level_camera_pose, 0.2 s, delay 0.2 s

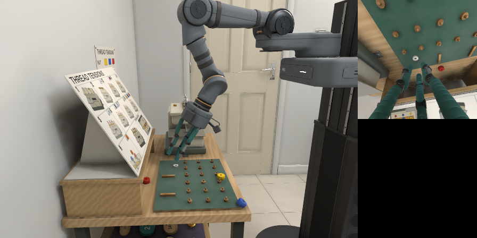R -22 353 796, -48 88 -1, 45 23 -86, 29. Base. Camera 413, -1 26 96, 100 2 0
R494588449452588499545523414029 B500500500

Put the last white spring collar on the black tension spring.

R495587449478598500546510412029
